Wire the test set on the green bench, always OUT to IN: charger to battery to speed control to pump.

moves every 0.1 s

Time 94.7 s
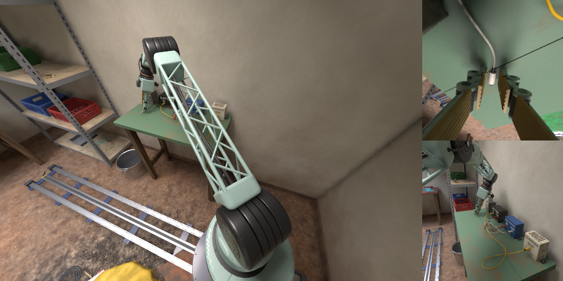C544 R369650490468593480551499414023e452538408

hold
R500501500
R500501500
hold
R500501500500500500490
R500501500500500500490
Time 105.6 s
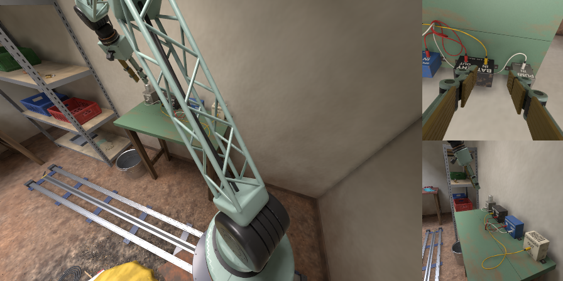C544 R389585476512592538407498536060e454479358

R506486490
R503494496
hold
hold
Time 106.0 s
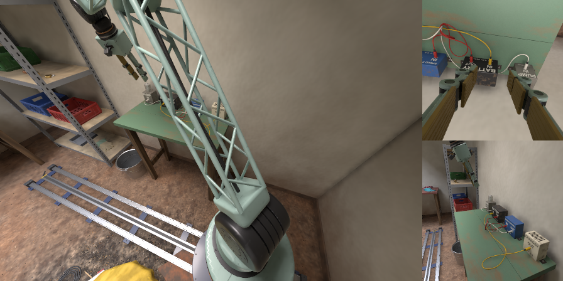C544 R391582473513592536407499536060e456477356

R500500500
hold
hold
hold
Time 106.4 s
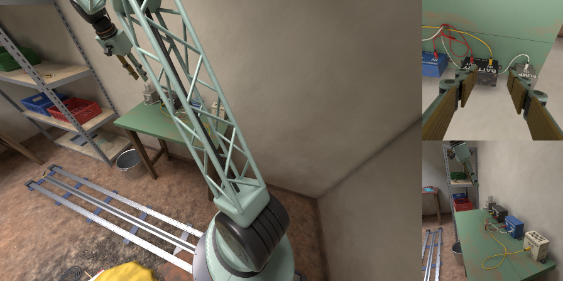C544 R391581473514592536407500536060e455477356

hold
hold
hold
hold
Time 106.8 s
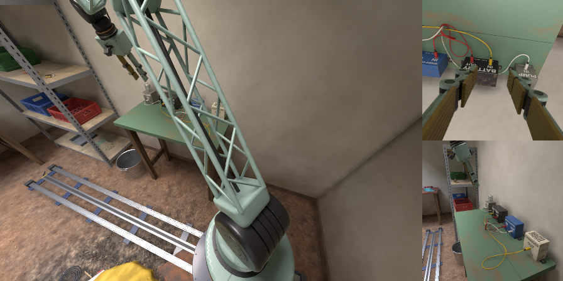C544 R391582473514592536407500536060e455477356

done
